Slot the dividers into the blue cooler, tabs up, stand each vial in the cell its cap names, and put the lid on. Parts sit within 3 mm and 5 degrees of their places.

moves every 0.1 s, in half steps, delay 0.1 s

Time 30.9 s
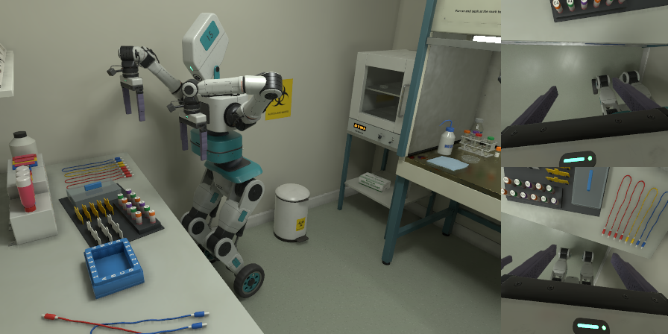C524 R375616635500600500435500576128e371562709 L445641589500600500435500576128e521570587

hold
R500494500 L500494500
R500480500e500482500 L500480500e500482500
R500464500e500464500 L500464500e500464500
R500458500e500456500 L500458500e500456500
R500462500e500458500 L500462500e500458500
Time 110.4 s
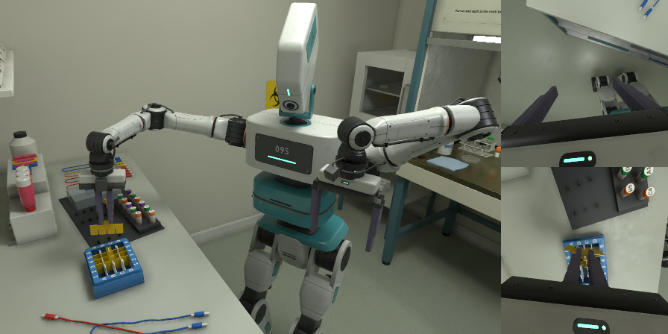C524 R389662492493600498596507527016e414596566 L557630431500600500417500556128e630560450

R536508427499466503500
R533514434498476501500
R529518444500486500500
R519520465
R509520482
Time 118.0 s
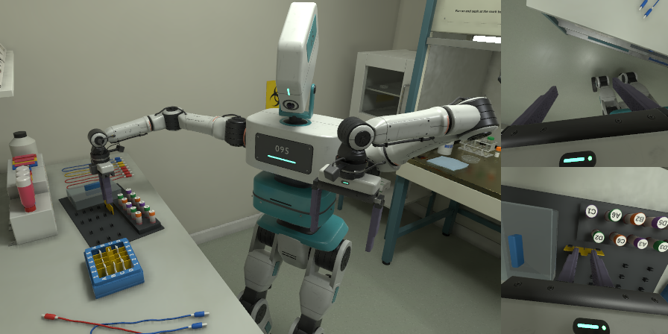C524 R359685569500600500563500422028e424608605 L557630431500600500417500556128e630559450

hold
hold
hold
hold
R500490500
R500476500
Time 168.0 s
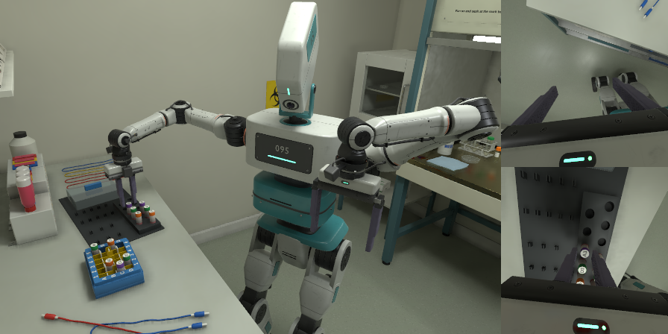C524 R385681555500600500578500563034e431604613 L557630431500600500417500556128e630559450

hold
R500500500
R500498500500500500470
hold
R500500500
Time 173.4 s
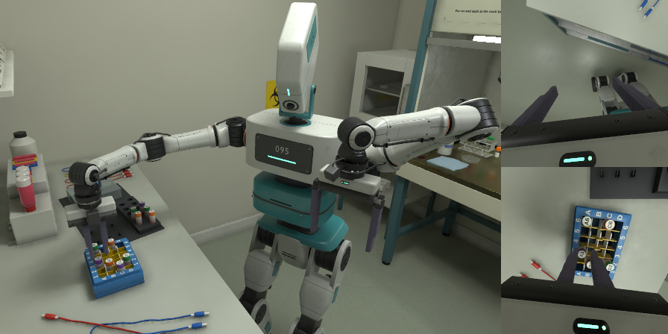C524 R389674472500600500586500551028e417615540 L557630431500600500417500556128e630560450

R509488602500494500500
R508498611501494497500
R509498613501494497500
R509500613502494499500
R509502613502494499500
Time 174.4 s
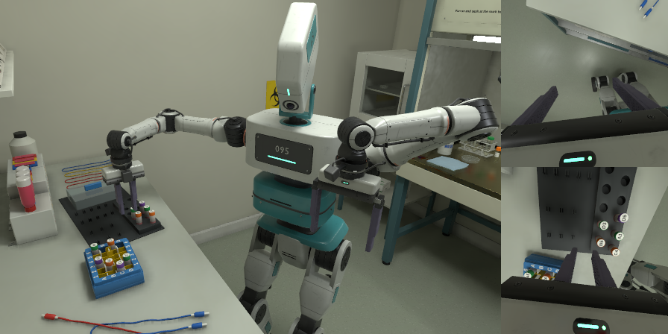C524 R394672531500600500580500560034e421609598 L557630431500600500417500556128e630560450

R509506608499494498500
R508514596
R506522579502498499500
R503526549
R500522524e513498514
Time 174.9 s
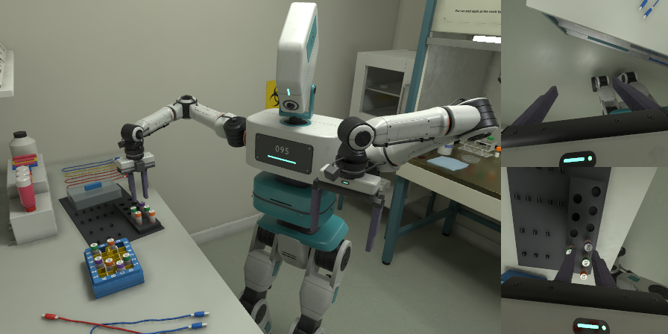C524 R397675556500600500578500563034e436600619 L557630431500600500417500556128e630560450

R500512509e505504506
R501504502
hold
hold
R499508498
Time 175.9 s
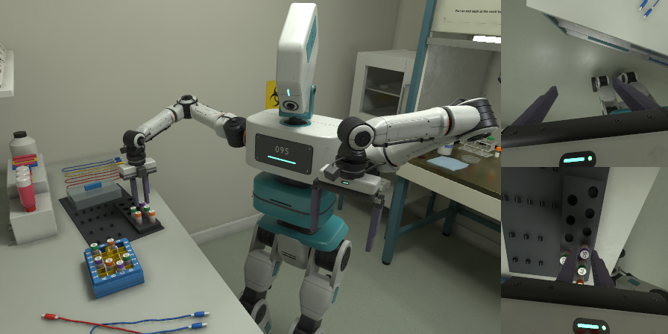C524 R397682558500600500578500563030e437600619 L557630431500600500417500556128e630560450

hold
R498500501500500500470
hold
R500500500
hold
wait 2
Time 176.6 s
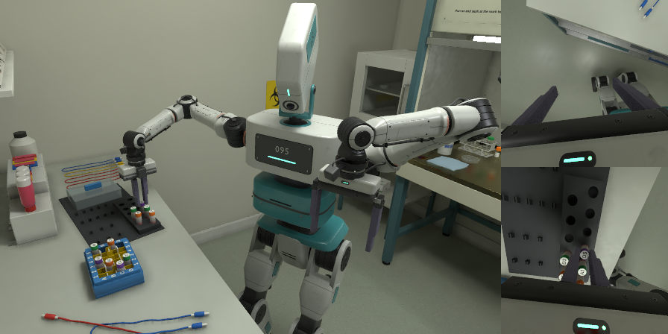C524 R397682558500600500578500563020e437600619 L557630431500600500417500556128e630560450

R500490500
R500476500
R500456500
R501438497
R502422486
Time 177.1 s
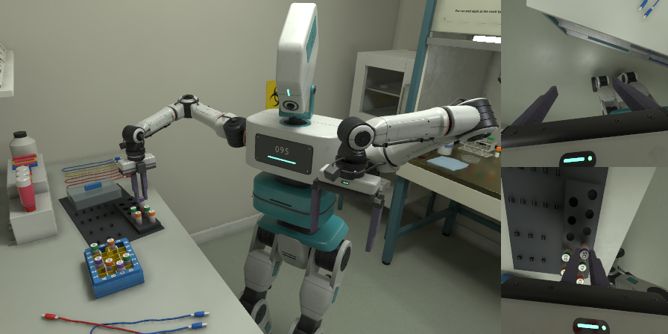C524 R397675558500600500578500563020e437599620 L557630431500600500417500556128e630560450

R501418469
R502436439500502500500
R504462414500506500500
R504484401500508500500
R504496396500508500500
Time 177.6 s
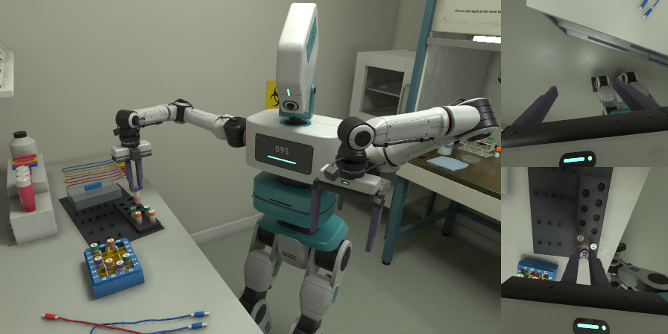C524 R397659545500600500579500561020e430603612 L557630431500600500417500556128e630560450

R503500395500508500500e448530409
R504500396500506500500e456522408
R504500396498506501500e466520405
R504500396498508501500e473516406
R505502398498508501500
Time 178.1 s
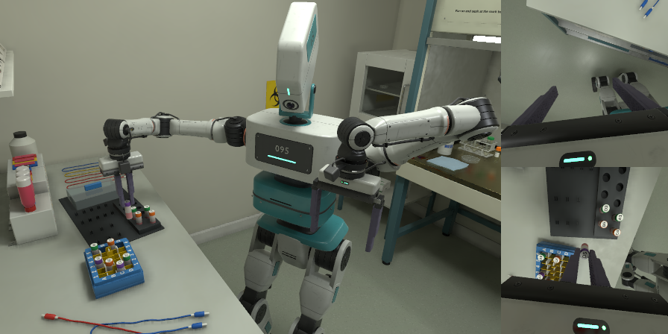C524 R398659514501600500583499555020e416610587 L557630431500600500417500556128e630559450

R504504401499506503500
R503510412499504503500
R502512430498504501500
R501514455
R500514476
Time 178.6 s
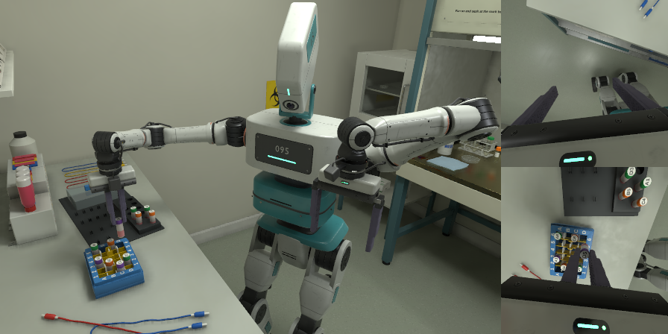C524 R399661491500600500586500551020e413613563 L557630431500600500417500556128e630560450

R500510491
hold
hold
hold
R501508502
R501516502
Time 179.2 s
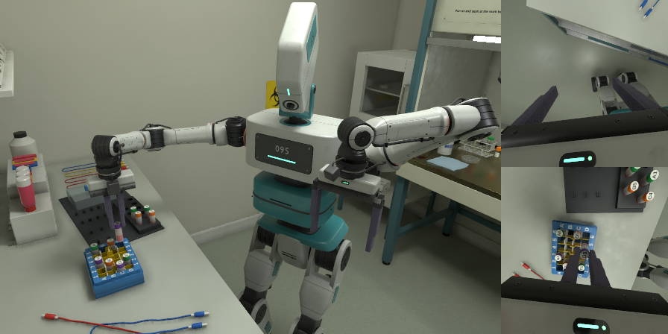C524 R398662489500600500586500551020e413614561 L557630431500600500417500556128e630560450

R501526502
R500534500
R500540500
R500544500
R500546500
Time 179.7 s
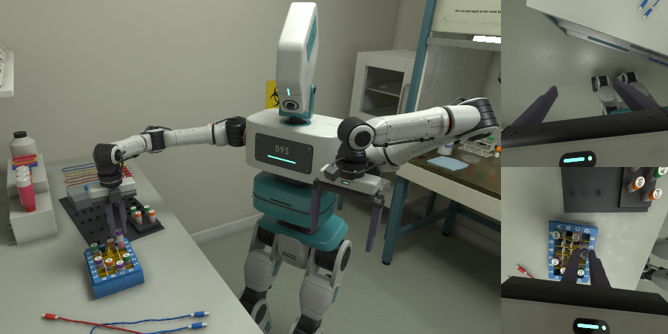C524 R399670489500600500586500551020e413617562 L557630431500600500417500556128e630560450

R500544500
R500534500
R500520500500500500510
R500510500500500500508
hold
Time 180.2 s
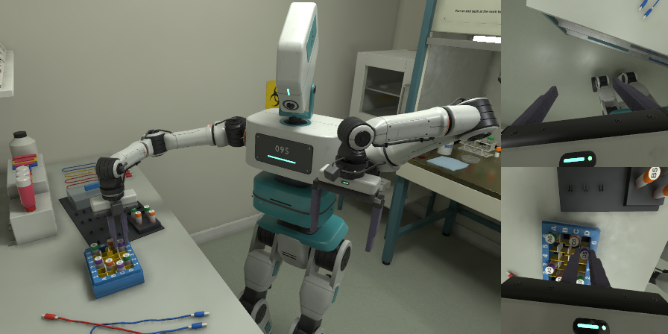C524 R399680490500600500586500551020e414620563 L557630431500600500417500556128e630560450

hold
hold
hold
hold
hold
R500490500
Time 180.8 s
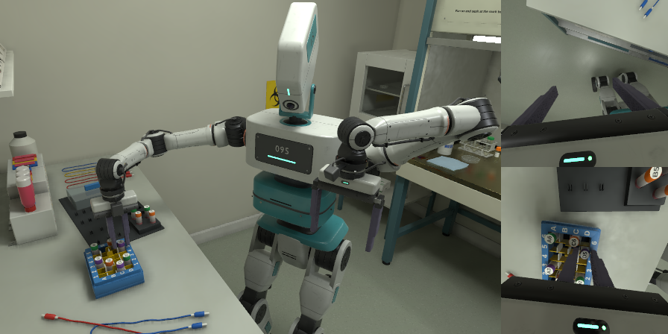C524 R399680489500600500586500551028e414620563 L557630431500600500417500556128e630560450

R499478503
R497466517
R496462537500498500506
R490470567500496500500
R488482592502492499500
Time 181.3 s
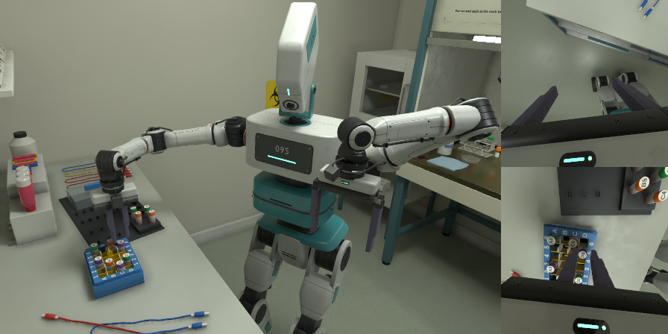C524 R398674493500600500586500551028e413618566 L557630431500600500417500556128e630560450

R486494602502490499500
R486500602500490500500
R486500602500492500500
R487500604502492499500
R486504602501492497500
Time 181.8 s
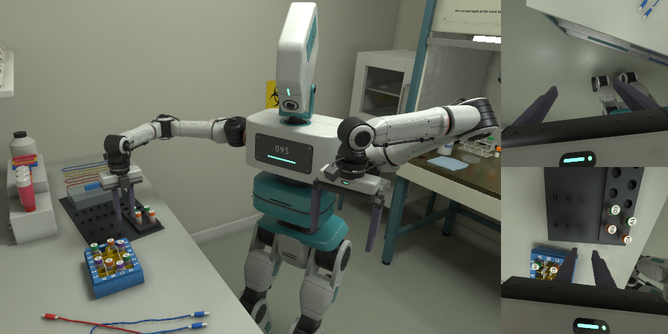C524 R395672520499600500582501558034e418612592 L557630431500600500417500556128e630560450

R486508597501492497500
R489516585502494499500
R492522568500496500500
R495522540500498500500
R496520520
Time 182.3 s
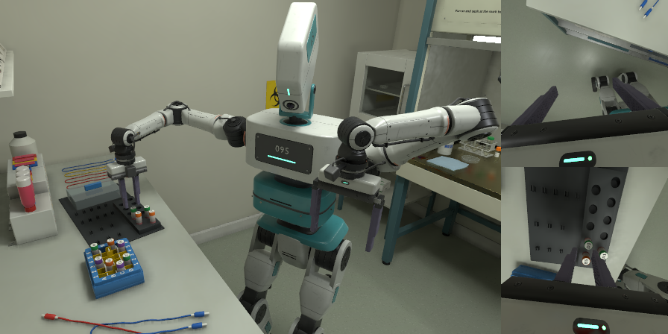C524 R392675544500600500578500563034e428603610 L557630431500600500417500556128e630560450

R498512505
hold
hold
hold
hold
R500510500
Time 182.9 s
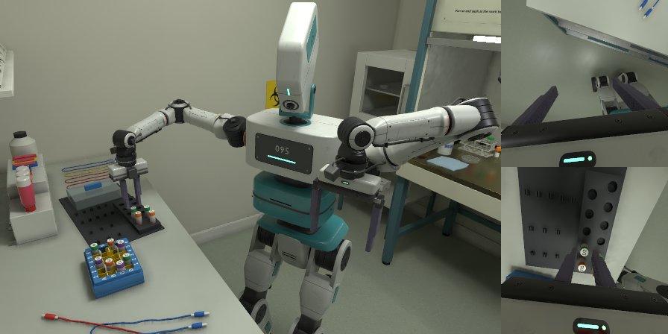C524 R392678547500600500578500563034e429602611 L557630431500600500417500556128e630560450

R500518500500500500496
R500522500
R500520500
R500512500
hold
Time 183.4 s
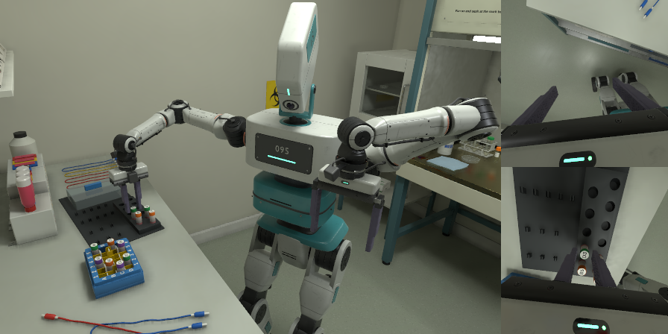C524 R392682547500600500578500563030e429603611 L557630431500600500417500556128e630560450

hold
R500500500500500500470
hold
hold
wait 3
R500490500
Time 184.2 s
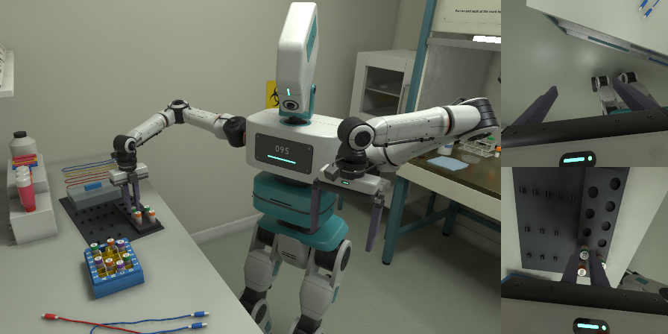C524 R392682547500600500578500563020e429603611 L557630431500600500417500556128e630560450

R500476500
R500454500
R501436497
R502422486
R507418468
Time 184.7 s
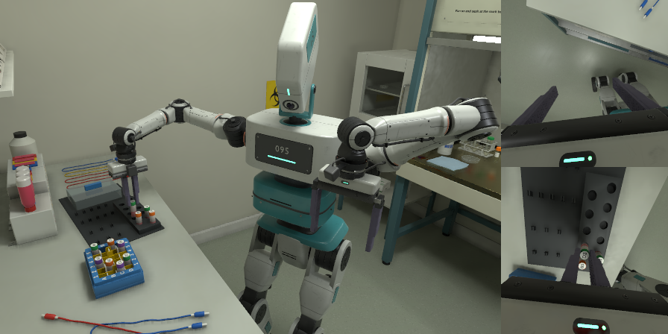C524 R392673546500600500578500563020e429602612 L557630431500600500417500556128e630560450

R513436439502504499500
R517462414500506500500
R520484402500506500500
R520496398500506500500e459524413
R522502397500508500500e467520407
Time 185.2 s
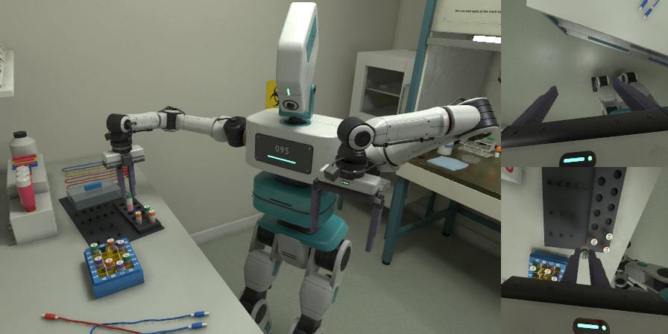C524 R395659529500600500580500560020e420609597 L557630431500600500417500556128e630560450

R522500397498508501500
R523502398500506500500
R521500399498506501500
R521502399498508501500e493496406
R520506402498508501500e499494410
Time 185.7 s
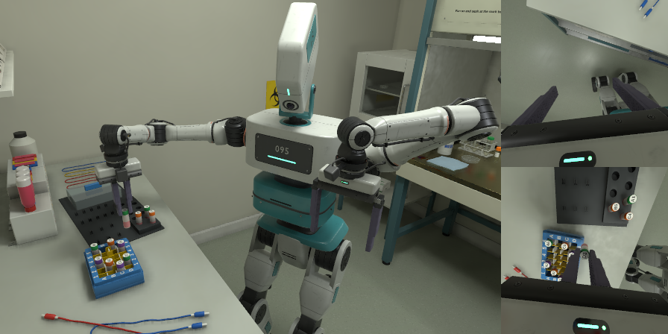C524 R401659501501600501584499555020e413614571 L557630431500600500417500556128e630560450

R519508414e504500420
R516514431498502501500e507504435
R509514454
R504514476
R500510491
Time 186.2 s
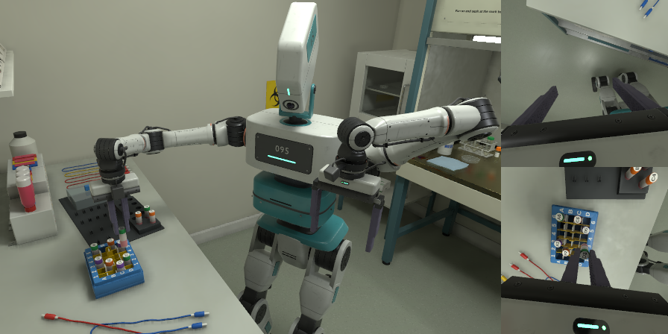C524 R405661480500600501586499551020e414614551 L557630431500600500417500556128e630559450

R500504500
hold
hold
R500510500
R500524500
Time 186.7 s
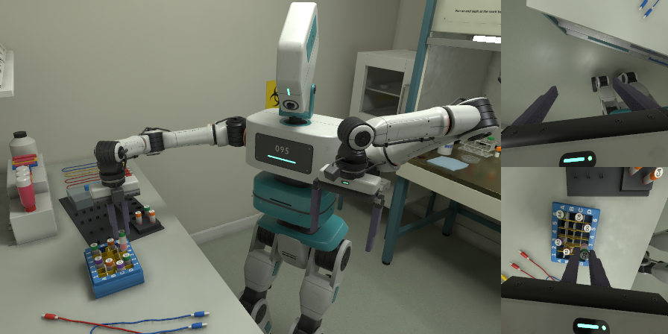C524 R405663479500600500586500551020e414614551 L557630431500600500417500556128e630559450

R500538500
R500546500
R500554500
R500556500
R500544500
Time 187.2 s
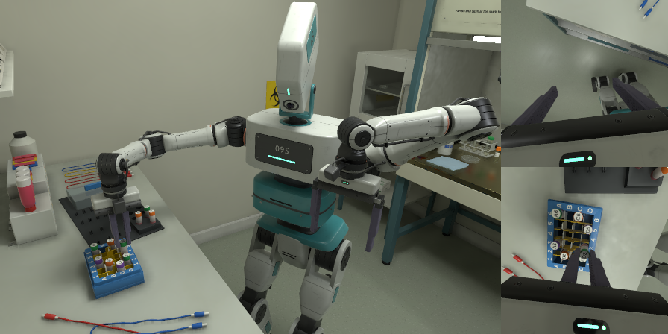C524 R405673479500600500586500551020e414618552 L557630431500600500417500556128e630559450

R500530500500500500510
R500516500500500500508
hold
hold
hold
